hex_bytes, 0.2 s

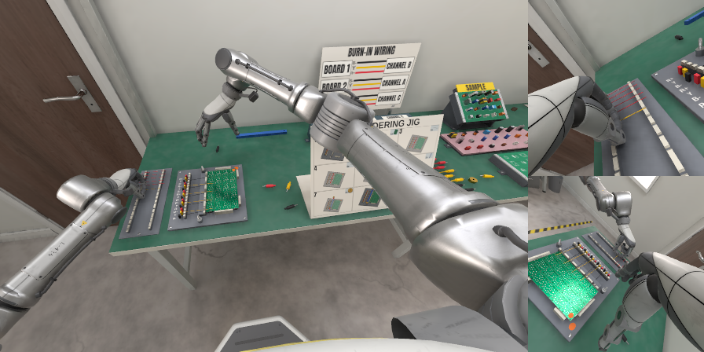R -151 448 575, 0 100 -1, -92 0 -40, 104, tips 9 -10 133, 25 112 135, 7 113 135, -11 113 131. L -437 595 454, 11 98 19, 18 17 -97, 0, tips 19 -44 122, 20 -57 124, 7 -47 80, -11 -44 71. Base. Camera 596, 0 75 66, 100 0 0

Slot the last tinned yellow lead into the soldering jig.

800800800800800800000800800800800800800800800800800800800800800800800800800FFF81B73378782D8BC77F8068027D58007FE7E8800800800
